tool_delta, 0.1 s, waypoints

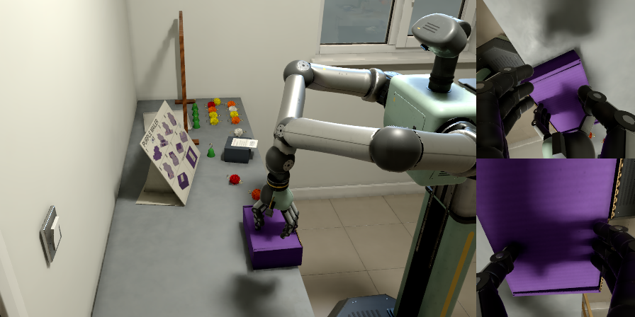R 133 887 1136, 1 100 -1, 99 -1 11, 92, tips 0 -56 145, 23 53 147, 0 53 146, -23 53 146. L 115 785 1004, -1 100 8, -93 -4 37, 54, tips 0 37 145, 23 -35 146, 0 -35 146, -23 -35 146. Base. Camera 981, 1 49 87, 100 -1 0

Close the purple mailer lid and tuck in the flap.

R502505490499500500504t500496499i500500500m500500500r500500500 L501501501500500501501t500500500i500500500m500501500r500500500 B500500500
